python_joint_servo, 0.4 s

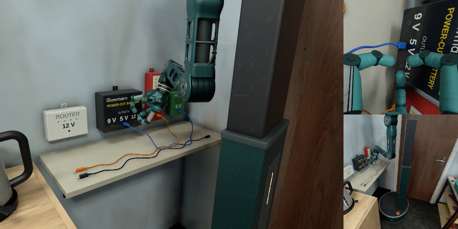R joints 37 -8 110 28 -113 -15, 393 -72 131, 70 21 -69, 68 -48 55, 26, tips 0 -21 136, 18 11 137, -19 11 136. Torso joints 837. Base. Camera -286 631 433, 56 -78 -29, -80 -59 5
arm.servo_j([0.653, -0.138, 1.917, 0.480, -1.964, -0.268])
arm.gripper.move(0.026)
arm.move_thumb(0.000, -0.021, 0.136)
arm.move_index(0.018, 0.011, 0.137)
arm.move_middle(-0.019, 0.011, 0.136)
torso.move(0.837)
base.move(0.000, 0.000, 0.000)

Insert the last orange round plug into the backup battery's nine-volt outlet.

arm.servo_j([0.320, -0.141, 1.863, 0.445, -1.924, -0.265])
arm.move_thumb(0.000, -0.022, 0.136)
